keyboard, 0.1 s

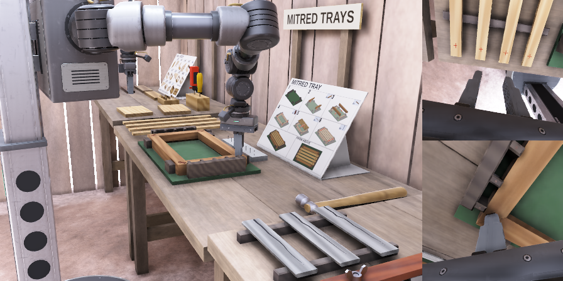R 89 375 1251, 1 100 0, -92 1 40, 0. L -343 245 1733, 0 100 0, 29 0 -96, 35. Base. Camera 434, 0 26 97, 100 0 0

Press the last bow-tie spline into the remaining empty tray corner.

R> f2
